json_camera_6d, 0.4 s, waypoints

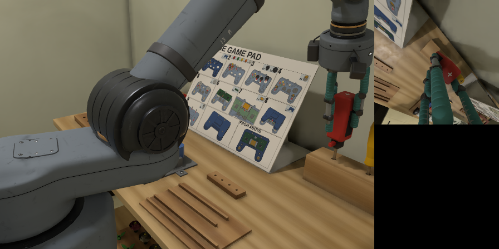R 340 -11 784, 14 84 52, 80 -41 44, 49. Base. Camera 486, 0 -91 -41
{"arm": {"position": [0.340, -0.011, 0.784], "rotation": [-0.580, -0.359, 0.731, 0.802, -0.406, 0.437], "gripper": 0.049}, "base": [0.000, 0.000, 0.000]}

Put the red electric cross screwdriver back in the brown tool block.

{"arm": {"position": [0.340, -0.005, 0.785], "rotation": [-0.580, -0.355, 0.733, 0.802, -0.407, 0.437], "gripper": 0.010}, "base": [0.000, 0.000, 0.000]}
